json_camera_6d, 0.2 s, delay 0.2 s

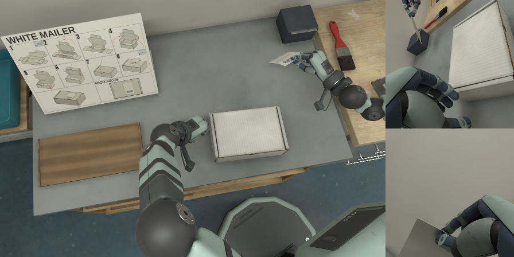R 320 -215 923, -61 -31 73, -26 -79 -55, 0, tips 13 37 103, 14 44 105, 5 38 53, -9 36 47. L 14 24 889, 1 32 95, -72 66 -21, 24, tips 12 -21 105, 18 -58 105, 3 -57 105, -10 -58 102. Base. Camera 1006, -1 -31 -95
{"right": {"position": [0.320, -0.215, 0.923], "rotation": [-0.746, 0.532, -0.401, -0.265, -0.789, -0.555], "gripper": 0.000, "thumb": [0.013, 0.037, 0.103], "index": [0.014, 0.044, 0.105], "middle": [0.005, 0.038, 0.053], "ring": [-0.009, 0.036, 0.047]}, "left": {"position": [0.014, 0.024, 0.889], "rotation": [0.691, 0.684, -0.235, -0.723, 0.657, -0.213], "gripper": 0.024, "thumb": [0.012, -0.021, 0.105], "index": [0.018, -0.058, 0.105], "middle": [0.003, -0.057, 0.105], "ring": [-0.010, -0.058, 0.102]}, "base": [0.000, 0.000, 0.000]}

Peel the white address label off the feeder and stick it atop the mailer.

{"right": {"position": [0.250, -0.147, 0.900], "rotation": [-0.646, 0.572, -0.505, -0.261, -0.787, -0.558], "gripper": 0.000, "thumb": [0.015, 0.051, 0.096], "index": [0.017, 0.025, 0.095], "middle": [0.005, 0.038, 0.053], "ring": [-0.009, 0.036, 0.047]}, "left": {"position": [0.014, 0.024, 0.888], "rotation": [0.691, 0.684, -0.235, -0.723, 0.657, -0.213], "gripper": 0.024, "thumb": [0.012, -0.021, 0.105], "index": [0.018, -0.058, 0.105], "middle": [0.003, -0.058, 0.105], "ring": [-0.010, -0.058, 0.102]}, "base": [0.000, 0.000, 0.000]}
